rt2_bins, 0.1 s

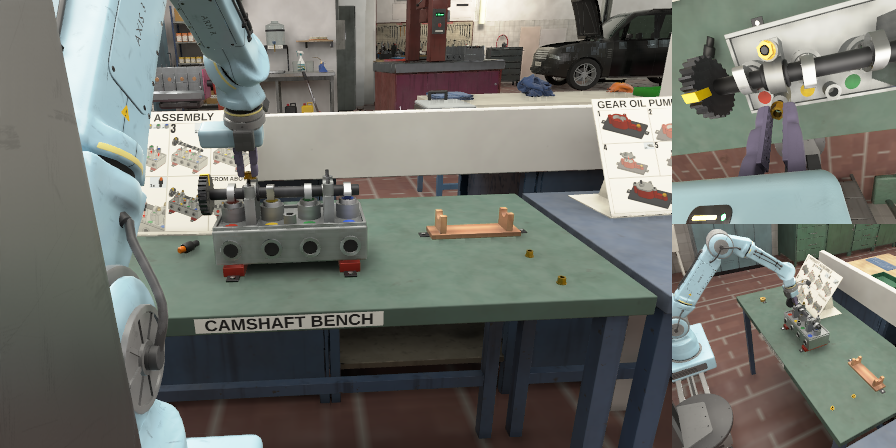R 660 -56 192, 31 0 -95, 0 -100 0, 12. Base. Camera -208 -170 395, 94 -4 -34, -5 -100 -2

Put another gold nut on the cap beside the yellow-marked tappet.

0 128 128 126 128 128 128 227 128 128 128
